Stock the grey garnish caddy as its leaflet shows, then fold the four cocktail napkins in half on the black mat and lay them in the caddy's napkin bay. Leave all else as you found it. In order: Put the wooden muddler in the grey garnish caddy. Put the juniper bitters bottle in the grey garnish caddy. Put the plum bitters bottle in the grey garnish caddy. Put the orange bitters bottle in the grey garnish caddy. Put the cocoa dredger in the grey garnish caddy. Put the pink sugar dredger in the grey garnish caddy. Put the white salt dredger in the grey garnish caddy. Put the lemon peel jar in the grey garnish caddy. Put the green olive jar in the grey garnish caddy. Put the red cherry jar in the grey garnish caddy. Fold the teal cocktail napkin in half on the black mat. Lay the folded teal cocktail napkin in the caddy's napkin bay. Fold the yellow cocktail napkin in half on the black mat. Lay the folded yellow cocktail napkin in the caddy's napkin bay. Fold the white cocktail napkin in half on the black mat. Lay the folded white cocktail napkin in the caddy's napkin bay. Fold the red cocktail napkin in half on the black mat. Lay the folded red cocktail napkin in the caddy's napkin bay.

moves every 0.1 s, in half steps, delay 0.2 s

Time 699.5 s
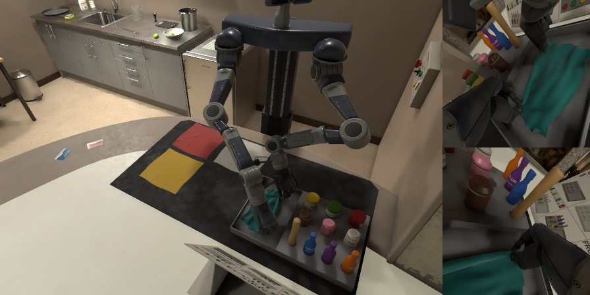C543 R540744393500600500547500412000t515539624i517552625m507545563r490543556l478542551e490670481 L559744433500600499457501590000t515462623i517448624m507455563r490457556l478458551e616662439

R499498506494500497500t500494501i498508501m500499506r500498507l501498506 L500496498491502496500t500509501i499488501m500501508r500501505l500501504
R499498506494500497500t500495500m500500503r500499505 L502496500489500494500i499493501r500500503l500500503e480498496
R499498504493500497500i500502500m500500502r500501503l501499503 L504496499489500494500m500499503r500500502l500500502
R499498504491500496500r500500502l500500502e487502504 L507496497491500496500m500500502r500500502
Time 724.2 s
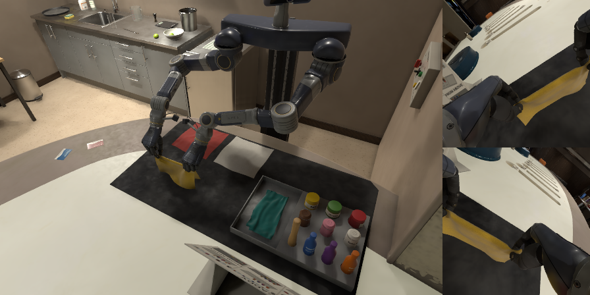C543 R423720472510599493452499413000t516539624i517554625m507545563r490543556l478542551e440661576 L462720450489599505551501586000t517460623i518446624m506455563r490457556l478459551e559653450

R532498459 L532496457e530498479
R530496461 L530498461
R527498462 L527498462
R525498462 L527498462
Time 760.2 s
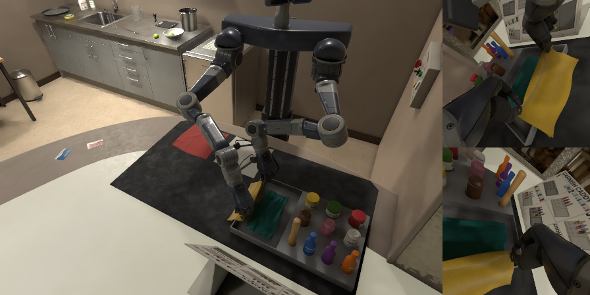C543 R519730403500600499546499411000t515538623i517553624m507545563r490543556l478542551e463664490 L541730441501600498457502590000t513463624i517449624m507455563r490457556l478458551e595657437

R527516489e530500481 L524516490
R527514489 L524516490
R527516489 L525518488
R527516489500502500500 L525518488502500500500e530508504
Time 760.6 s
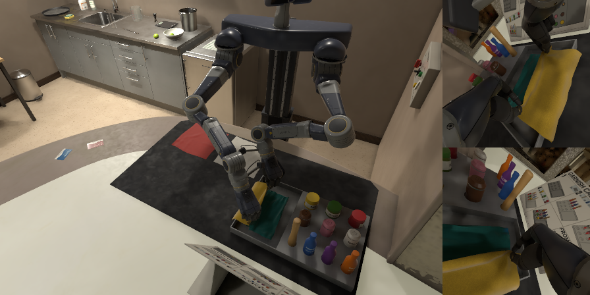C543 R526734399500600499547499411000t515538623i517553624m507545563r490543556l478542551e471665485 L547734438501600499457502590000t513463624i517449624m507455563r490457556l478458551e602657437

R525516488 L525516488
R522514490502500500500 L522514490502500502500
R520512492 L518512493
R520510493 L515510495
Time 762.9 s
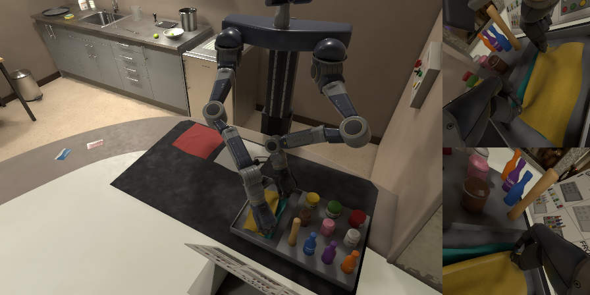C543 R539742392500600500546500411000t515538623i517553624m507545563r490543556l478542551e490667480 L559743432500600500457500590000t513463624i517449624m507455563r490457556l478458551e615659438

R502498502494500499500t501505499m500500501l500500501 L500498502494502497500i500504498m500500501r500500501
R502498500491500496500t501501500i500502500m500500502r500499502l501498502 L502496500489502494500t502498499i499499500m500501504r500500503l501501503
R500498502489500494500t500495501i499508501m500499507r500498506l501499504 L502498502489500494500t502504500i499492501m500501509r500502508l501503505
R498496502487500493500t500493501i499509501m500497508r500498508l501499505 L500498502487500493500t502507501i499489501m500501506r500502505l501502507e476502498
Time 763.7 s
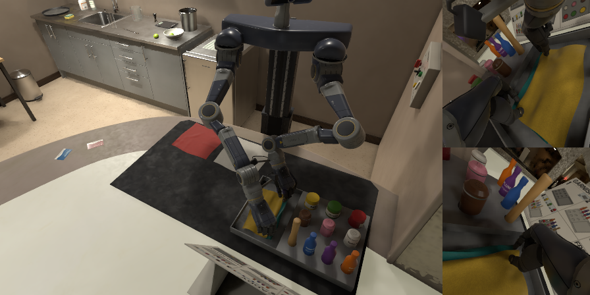C543 R540742391506599488546487412006t515532624i516562625m507543573r490540564l478539557e485670482 L559742431506599488458513590006t515468624i516438625m507457571r490459563l479461558e609660438

R508496501493500497500e500500500 L506498499494500497500m499500502r500500502
R510498502l501500501 L509498498496500497500
R510496500498500500500 L511498498r500501501
R508494500 L509498498m500500501
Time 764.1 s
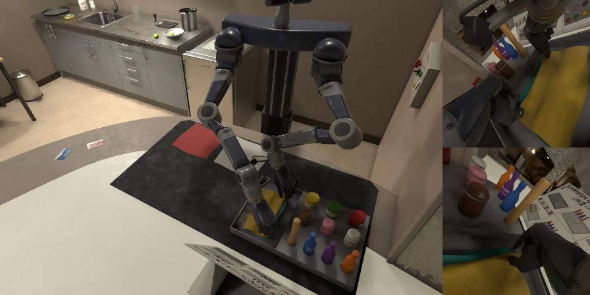C543 R541742390509598482545480413007t515531625i515563625m507543574r490540566l478540558e484671483 L561742430509598482459520589007t515469624i516437626m506457574r490459566l478461559e607661438

R506492499l500499501 L506494499
R504490501 L504490501
R499484504 L502486502
R497480506 L497480504e497486495
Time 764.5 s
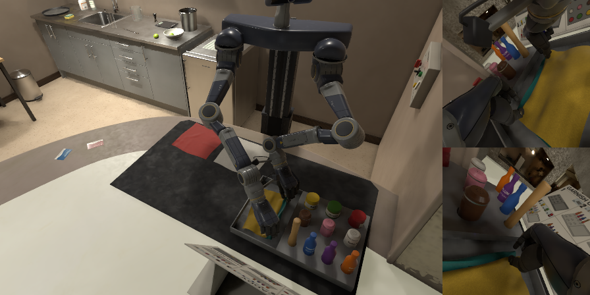C543 R543741389509598482545480413007t515531625i515563625m507543574r490540566l479539559e485671483 L562741429509598482459520589007t515469624i516437626m506457574r490460566l478461559e609660438

R494476509502500500500 L493476505
R492472511504500501500 L491474506502500502500
R488468510506500503500 L488470508506500503500
R486466510506500503500 L488466508507500503500
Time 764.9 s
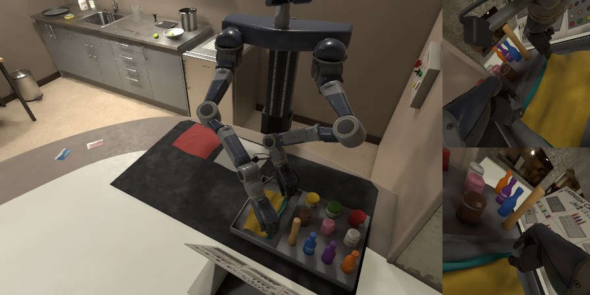C543 R542737390509598483545481413007t515531625i515563625m507543574r490540566l479539560e483669483 L562737429509598482458520589007t515469624i516437626m506457574r490460566l478461559e609658437

R488468510506500503500 L486468510507500503500
R488470510506500503500 L486472510
R490478510506500503500 L488478508504500503500e497484495
R490484508 L491484506504500503500e498490498
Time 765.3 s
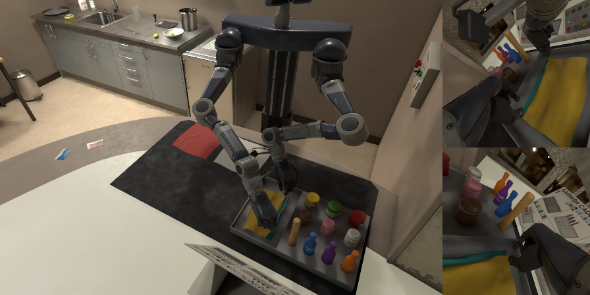C543 R539730391506599487546486412007t515531625i515563625m507543574r490540566l479539560e478665482 L559730431507599487458514590007t515469624i516437626m506457574r490460566l478461559e610655436

R495490505502500500500 Le500494498
hold
hold
hold
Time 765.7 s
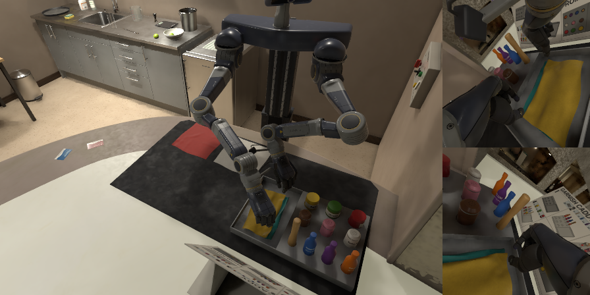C543 R538728392505599489546488412007t515531625i515563625m507543574r490540566l479539560e477664482 L557728432506599489458512590007t515469624i516437626m506457574r490460566l478461559e610653436

hold
hold
R492494509t500491500i500509500e494492497 L497494506502502500500t500508500i500492500
R481488513502502500500t500483500i500517500 L492488509t500516500i500484500
R470478519502506500500t500477500i500523500 L486480512502506502500t500523500i500477500
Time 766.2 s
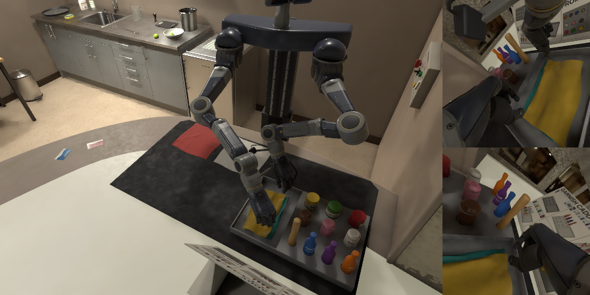C543 R537727392505599489546488412010t515529625i515565625m507543574r490540566l479539560e476663482 L557727432505599489458512590010t515471625i516435626m506457575r490460566l478461559e610653436

R461474525504508501500t500479500i500520500 L483474515502508502500t500521500i500479500
R454470530504510501500 L481470517504510503500
R449470533506512501500 L479470516504510503500
R449474533506512501500e454486526 L481474513504512503500
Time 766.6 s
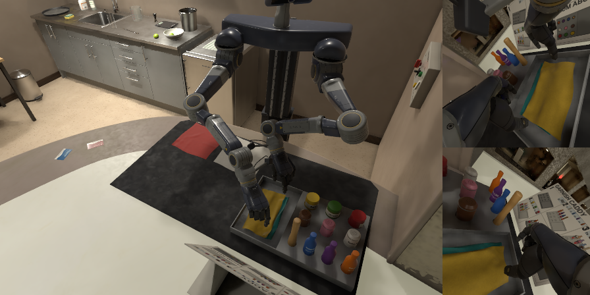C543 R531723396504600491542490410046t515505625i515589625m507543574r490540566l479539560e471661484 L554723434503600491462510592045t515494625i516411626m506457575r490460566l478461559e610651435

R453480534504512499500e459488525 L484480511504512503500
R457486533504512499500e463492526 L486486508502514502500
R459492535504514499500e467496526 L487490506502516502500
R458492537504516499500 L489492502502516502500
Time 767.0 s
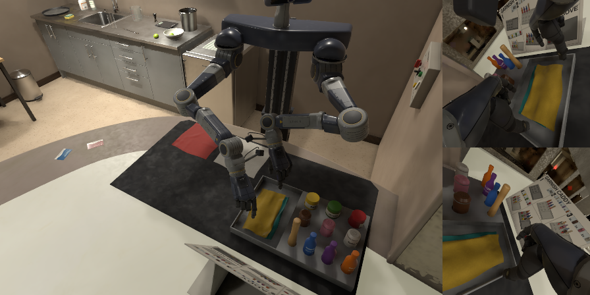C543 R520718403504600494533493406051t515501625i515591625m507543574r490540566l479539560e460659490 L550718436501600493470507595050t515498625i516409626m506457575r490460566l478461559e609649435

R458492539502518498500 L490492500501518504500
R460494541502520498500 L492494499501520504500
R462494542502520498500 L493494497501520504500e522480500
R464496542503520496500 L491494492501522504500e520476502
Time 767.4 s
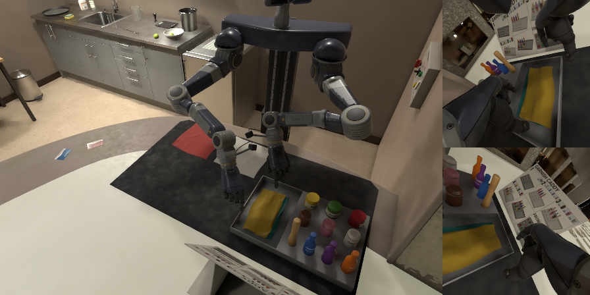C543 R509717412505600495518495402051t515501625i515591625m507543574r490540566l479539560e451659500 L547717436497600495485505599050t515498625i516409626m506457575r490460566l478461559e612645435

R466496542503522496500 L492496490502522502500
R470498541502520498500 L492498490502520502500
R476498540502518498500e483504527 L492498490499518504500
R480500539503518496500 L492498488501518504500
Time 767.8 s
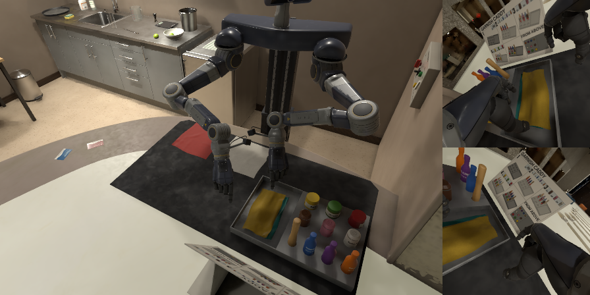C543 R503716419506600496504495400051t515501625i515591625m507543574r490540566l479539560e446661506 L545716434495600496499503600050t515498625i516409626m506457575r490460566l478461559e616642435

R481500537502520498500 L492500486501520504500
R485504538502520498500 L491504484501520504500
R486506540500520498500 L488506486502520502500e514486503
R488510541501520496500 L489508484502520502500e512484502
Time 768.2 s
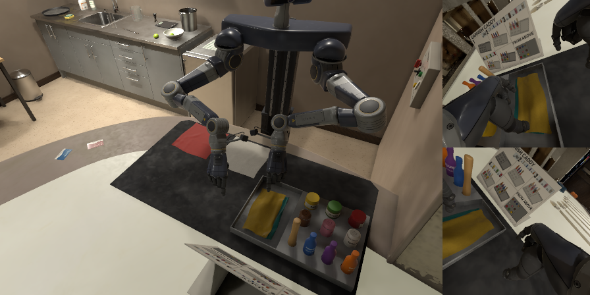C543 R498716428508600496490497401051t515501625i515591625m507543574r490540566l479539560e443663513 L543716431492600498514503599050t515498625i516409626m506457575r490460566l478461559e621640436

R491510539501520496500 L487508483502520502500
R493510535500518498500 L486508485502518502500
R496508532500518498500 L486508487501518504500
R497508528500516498500 L488508488499516504500
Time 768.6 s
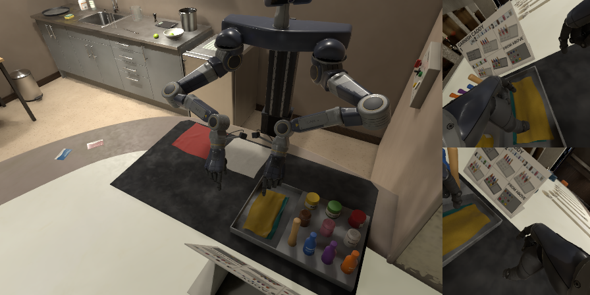C543 R496718436510599495475497403051t515501625i515591625m507543574r490540566l479539560e442668520 L540718427490600501529502596050t515498625i516409626m506457575r490460566l478461559e623637436

R499506524500512498500e502508511 L490506490500512502500
R501506518500508500500 L493504495500508502500
R502504513500504500500 L494502499502506500500
hold
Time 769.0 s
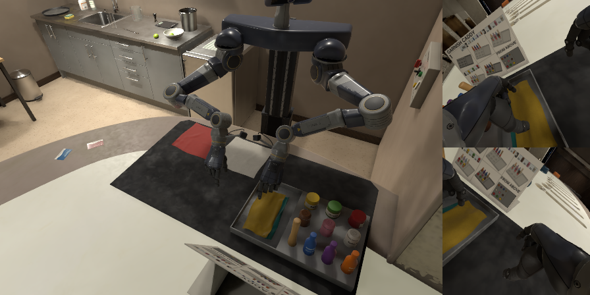C543 R495720441511599494464498407051t515501625i515591625m507543574r490540566l479539560e442671524 L537720424489599503539502592050t515498625i516409626m506457575r490460566l478461559e625637437

hold
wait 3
R502500502
hold
R502500500
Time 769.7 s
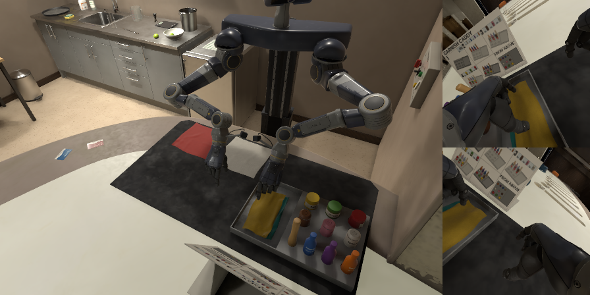C543 R495720442511599494463498407051t515501625i515591625m507543574r490540566l479539560e442672525 L537720424489599504540501591050t515498625i516409626m506457575r490460566l478461559e625637437

hold
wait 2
R502498502500502500500 B493499498
B482498494
L503496507498500502500 B469496490
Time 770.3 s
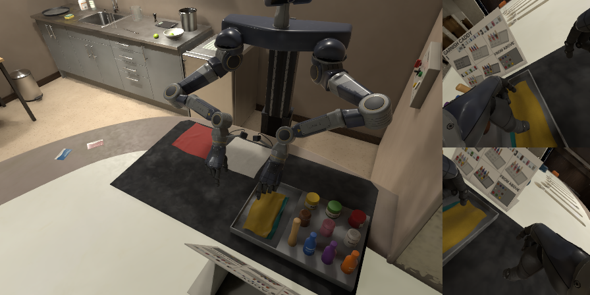C543 R495721442511599494463498407051t515501625i515591625m507543574r490540566l479539560e443672526 L537720424489599504540501591050t515498625i516409626m506457575r490460566l478461559e624637438

B458495487
L503494515 B449494484
B443494482
R500500502 B439493480
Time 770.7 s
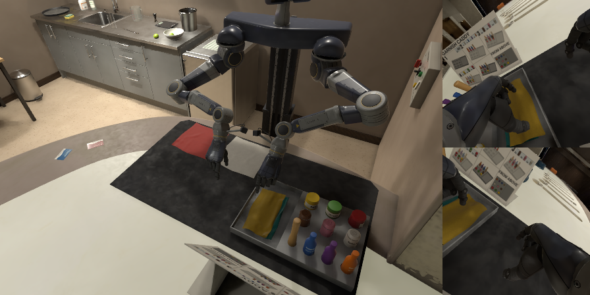C543 R496721458510599494459498409051t515501625i515591625m507543574r490540566l479539560e446672547 L536720439488599504544502590050t515498625i516409626m506457575r490460566l478461559e626637452

B438493480
B439493481
B444494482
B451494484
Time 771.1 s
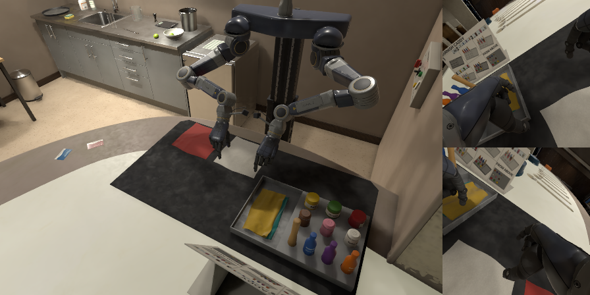C543 R497720485510599493455498411051t515501625i515591625m507543574r490540566l479539560e452672572 L537720464488599504548502588050t515498625i516409626m506457575r490460566l478461559e626637469

B461495487
B472497491
B484498495
hold
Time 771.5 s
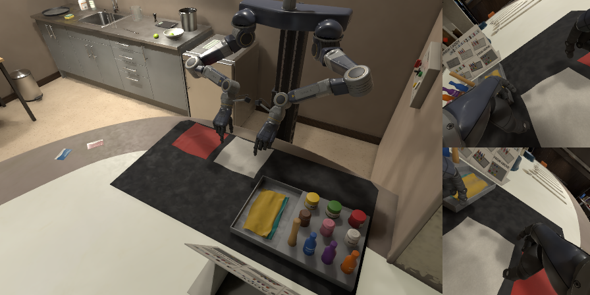C543 R500720510510599492450498413051t515501625i515591625m507543574r490540566l479539560e459672598 L539720487489599504552502585050t515498625i516409626m506457575r490460566l478461559e628637487

hold
hold
hold
hold
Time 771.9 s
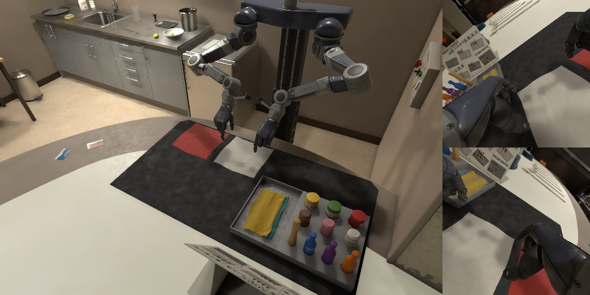C543 R500721513510599492450498414051t515501625i515591625m507543574r490540566l479539560e460672603 L539721490489599505553502585050t515498625i516409626m506457575r490460566l478461559e628637490

hold
hold
hold
hold
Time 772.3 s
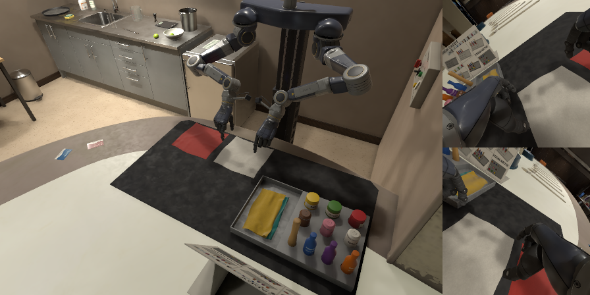C543 R501720514510599492450498414051t515501625i515591625m507543574r490540566l479539560e460672603 L539720491489599505553502585050t515498625i516409626m506457575r490460566l478461559e628637490

R500504500 L500504500
R502506502 L502506502
R503510505 L503510505
R503514505 L503514505
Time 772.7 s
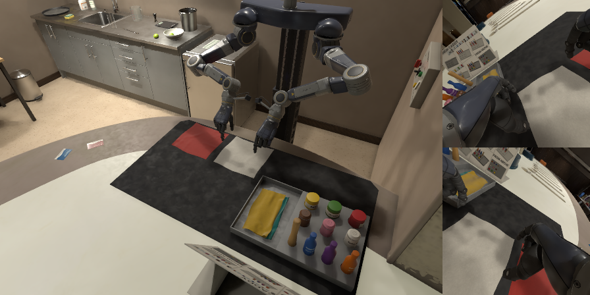C543 R501721513510599492450498414051t515501625i515591625m507543574r490540566l479539560e460672603 L539721490489599505553502585050t515498625i516409626m506457575r490460566l478461559e628638490

R502518502 L504518503
R502520500 L502522502
R502522500502500498500 L502522500502500500500
R502522502 L502520502
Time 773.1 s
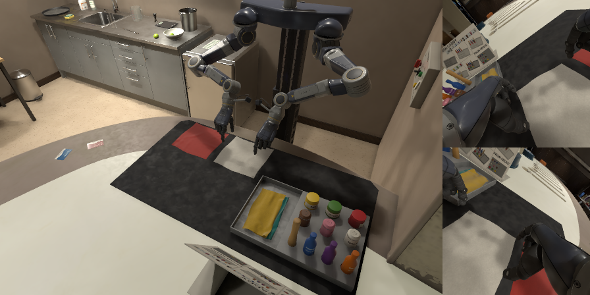C543 R501725514510599492450498414051t515501625i515591625m507543574r490540566l479539560e461675604 L540724491489599505553502585050t515498625i516409626m506457575r490460566l478461559e628642491

R502520502 L502520502500500498500e492506499
R502520502 L504522503
R501520504 L502520500500500500500
R502520502e502504498 L502520502
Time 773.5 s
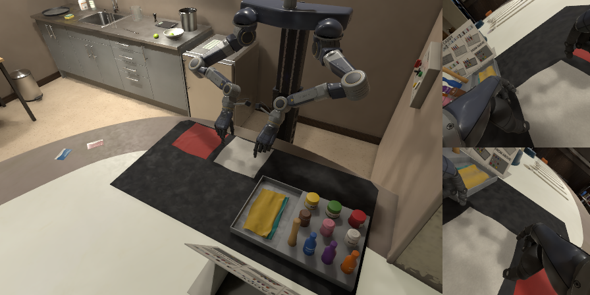C543 R501729514510599493450499413051t515501625i515591625m507543574r490540566l479539560e462676604 L540729491489599506553501585050t515498625i516409626m506457575r490460566l478461559e628644491

R502520502 L504520503
R502520502 L504522501
R502520502 L502522500502500498500
R502520502502500500500 L502520502
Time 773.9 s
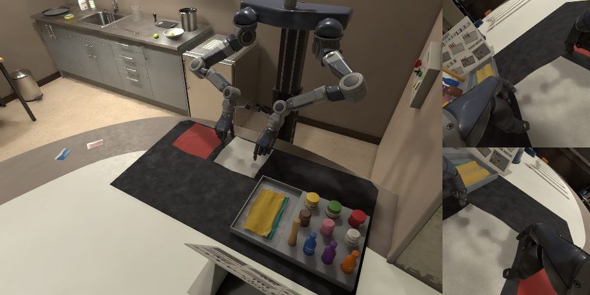C543 R501734514510599493450499414051t515501625i515591625m507543574r490540566l479539560e463677605 L540733491489599506553501585050t515498625i516409626m506457575r490460566l478461559e627647491

R502522502 L502520502
R504522501 L502520502e494510501
R502520500500500498500 L502520502
R502518502 L502518502
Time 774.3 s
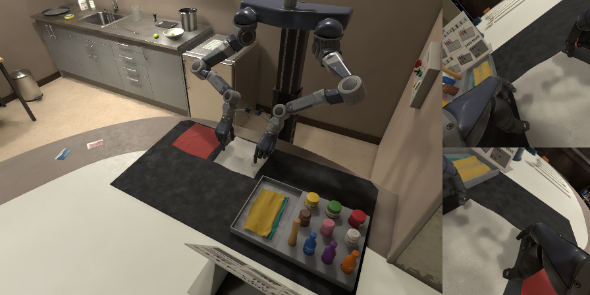C543 R501739514510599494450500414051t515501625i515591625m507543574r490540566l479539560e465680605 L540739491490599507553499585050t515498625i516409626m506457575r490460566l478461559e627651492

R502514502 L502516502
R502512502 L502514502
R502512502 L502512500
R500510502 L502510502
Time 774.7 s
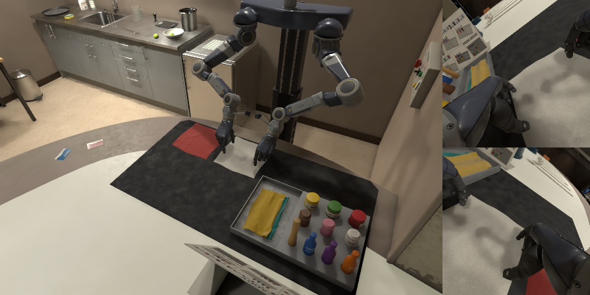C543 R501743514511599495450501414051t515501625i515591625m507543574r490540566l479539560e466681605 L540743491490599507553499585050t515498625i516409626m506457575r490460566l478461559e626653492

R500508502e499498496 L502508502
R500506502 L502506502
R502504502 L502504502
R502502502 L502502502
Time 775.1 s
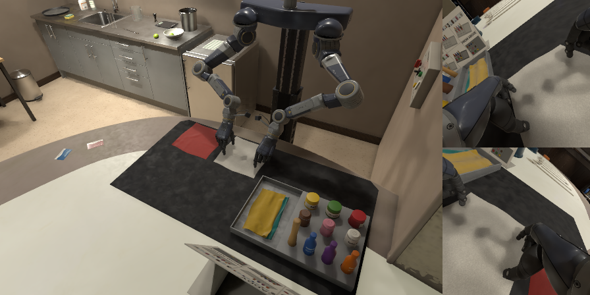C543 R502746514511599495450501414051t515501625i515591625m507543574r490540566l479539560e466682605 L540746491490599507553499585050t515498625i516409626m506457575r490460566l478461559e626656493

hold
hold
R502500502 L500500500
R502502502 L500502500
R502506502 L502502502
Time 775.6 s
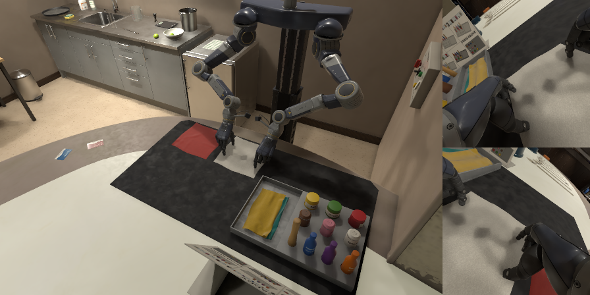C543 R501746514511599495450501414051t515501625i515591625m507543574r490540566l479539560e466682605 L540746491490599507553499585050t515498625i516409626m506457575r490460566l478461559e626656493

R500506502 L501504504
R502508502i500501500 Li499500500
L502506502
Lt500495500i500505500m500500498r500499499l501500499
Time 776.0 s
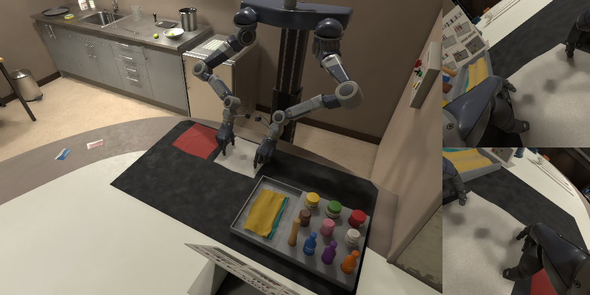C543 R502747514511599494450501414051t515501625i515591625m507543574r490540566l479539560e466682605 L540747491490599507553500585051t515498625i516408626m506457575r490460566l478461559e626656493

Lt500492500i500509500m500500497r500500497l501500497
Rt500501499 Lm500500497
Ri500501500 Lt500493500i500507500m500500497r500500497l501500497
Lm500500497r500500497
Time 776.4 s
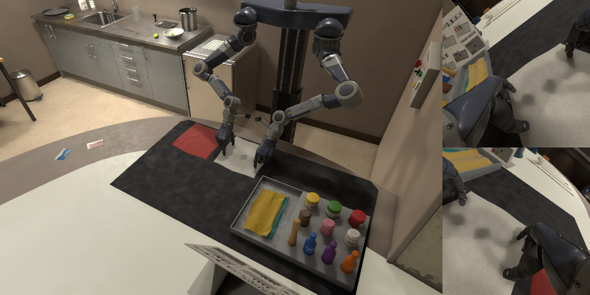C543 R502747514511599494450500414051t515502624i515591625m507543574r490540566l479539560e467682605 L540747491490599507553500585048t515496624i515410625m506457572r490460564l479461557e626657493

R500508502 Lt500496500i500504500m500500497r500499498l500499498
Ll500499500
Lm500500501r500499500
Rt500500501i500502501 Lt500497500i500503500r500500501l500500502
Rt500511501i500491501 Lt501489500i501510500m500500502r500500502
R500506502t500514501i500489500 L502504500t501477499i501522499m501500500r499500500l500501500
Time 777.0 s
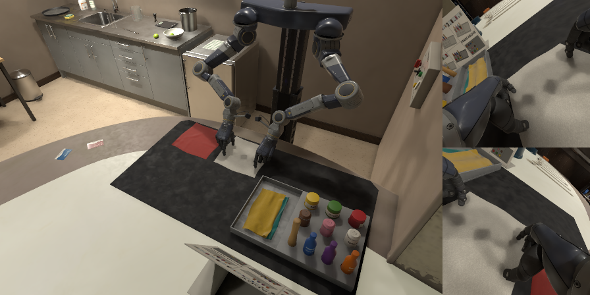C543 R502747514511599494450500414050t515502624i515591625m507543574r490540566l479539560e467682606 L540747491490599507553500585047t515496624i515411625m506457568r490459561l479460555e626657493

Rt500512500i500492499 Lt502464495i503535495m500500497r499499498l500500498
Rt500510500i500505500 Lt502463492i503534492r500500497
R500506502t500510500 L500504498t503466489i503525491m500500497r500499497l501499498
Rt500510500 Lt502480492i502516494m500500497r500499497l501499498
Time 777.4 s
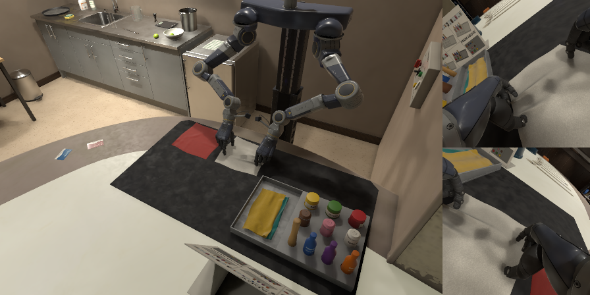C543 R502747514511599494450500414042t515508625i514587625m507543574r490540566l479539560e466682605 L541747491490599507553499585010t516473623i517439622m506457568r490459561l478460555e626657493

Rt500509499 Lt500492498i500506499m500500497l500499498
R498504500t500509500 L500500502t500500502i500500502m500500497r500499497l500500498
R498504500t500509500 L500502500m500499498l500499498
Rt500509500 L500502500t500498500i500502500r500499498
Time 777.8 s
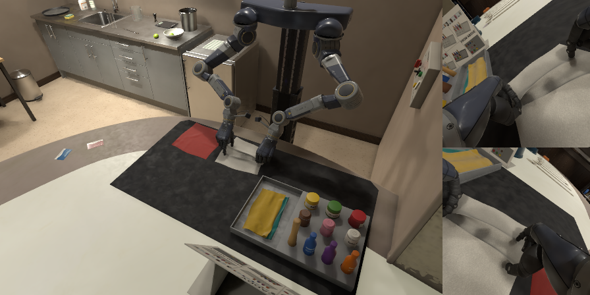C543 R502746514511599494450500414035t515516625i514588626m507543574r490540566l479539560e466682605 L540747491490599507553499585000t516458619i517448620m506457565r490458558l479459553e626657493

R500506502t500510500i500505499 Lt500495499i500505499m500499499
Rt500505500 L502504502t501493498i501507498m500499500
Rt501513497i501487501m500500499r500500499l500501499 Lt501491497i501508497
Rt502525491i502472499m500500497r500500497l501500497 Lt501492498
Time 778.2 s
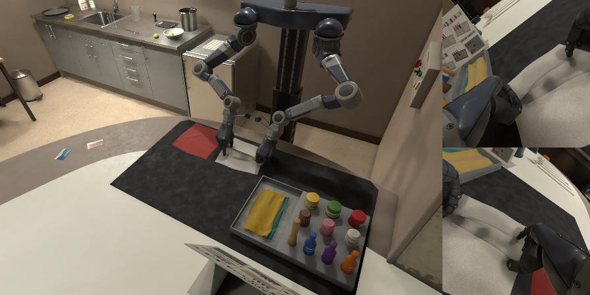C543 R502746514511599495450501414032t515522625i515593626m507543574r490540566l479539560e466682605 L540747491490599507553499585000t516459621i517447622m506456562r490457556l478458551e626657493

Rt504535487i503464496l501501497 Lt501493498i501507498
Ri503468494m500500497r500500497 Lt501494499i501506499
Rt502519494i503473491m500500497r500500497l501500498 Lt501496499i501504499
Rt501514496i502481492m500500497l500500498 L502504500t500498500i500501500
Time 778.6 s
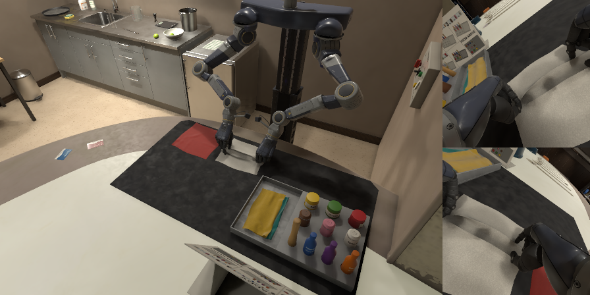C543 R501747513511599494450500414000t517550616i517567625m507543571r490540563l479540557e466682605 L540747491490599507553499585000t516458621i517448622m506455563r490457556l478458551e626657493

Rt501514496i502480492m500500497r500500497l500500498 Lt500500501i500499501
R502506502t501513495i503476491m500500497l500500498 L502502500t499502501i499498501m500500501r500500501l500501501
Rt501513494i503475490m500500497r500501497l500501498 L502504500t499503501i499497501m500501503r500501503l500501502
R502504502t500511495i502476491m500500497l500501498 Lm500501504r500501504l501501503
